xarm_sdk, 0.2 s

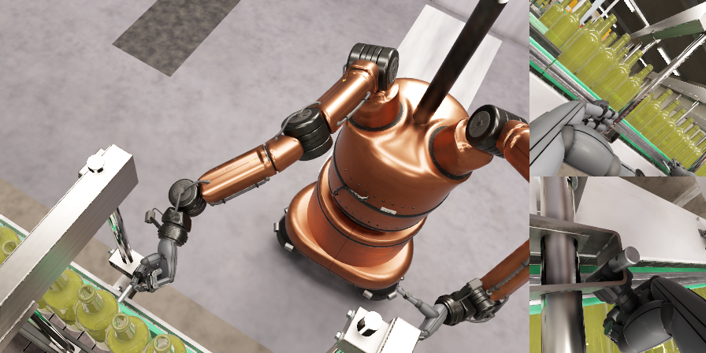R 804 -338 987, 94 -29 19, 35 73 -59, 0, tips 14 33 99, 15 42 99, 5 37 56, -9 35 47. L 565 151 1013, 23 -96 15, -97 -23 0, 81, tips 13 10 103, 18 -89 104, 3 -89 105, -11 -90 102. Camera 1018 -32 2102, -46 -17 -87, -51 85 10
right.set_servo_cartesian([803.5, -337.9, 987.3, -71.7, 51.9, -92.6])
right.set_gripper_position(0)
right.move_thumb(13.7, 33.3, 98.9)
right.move_index(15.1, 41.9, 99.3)
right.move_middle(4.8, 37.0, 55.9)
right.move_ring(-8.6, 35.5, 47.2)
left.set_servo_cartesian([565.0, 151.4, 1013.4, 1.6, -81.4, 101.8])
left.set_gripper_position(850)
left.move_thumb(12.6, 10.3, 103.3)
left.move_index(17.8, -89.0, 104.3)
left.move_middle(3.3, -89.5, 105.3)
left.move_ring(-10.6, -90.1, 102.1)

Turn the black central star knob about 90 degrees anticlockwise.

right.set_servo_cartesian([811.9, -348.2, 979.4, -76.9, 50.6, -93.2])
right.move_thumb(16.2, 52.5, 90.8)
right.move_index(18.9, 22.9, 88.8)
right.move_middle(5.0, 37.0, 54.3)
left.set_servo_cartesian([565.0, 151.4, 1013.2, 2.1, -81.4, 101.3])
